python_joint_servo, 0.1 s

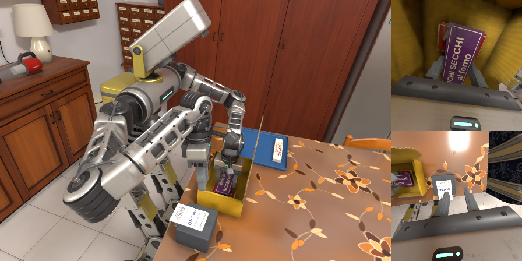R joints 87 67 -59 129 93 -114 49, 349 -287 296, 19 -14 -97, 16 -97 17, 34. L joints 69 15 -91 97 68 -86 -7, 376 -2 38, 1 0 -100, -100 1 -1, 57. Torso joints 408. Base. Camera 464 -735 751, -25 80 -54, 94 33 4
right.servo_j([1.513, 1.171, -1.029, 2.257, 1.621, -1.994, 0.864])
right.gripper.move(0.034)
left.servo_j([1.200, 0.264, -1.597, 1.697, 1.194, -1.498, -0.129])
left.gripper.move(0.057)
torso.move(0.408)
base.move(0.000, 0.000, 0.000)

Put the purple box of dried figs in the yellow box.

left.servo_j([1.201, 0.264, -1.598, 1.697, 1.194, -1.497, -0.136])
left.gripper.move(0.072)
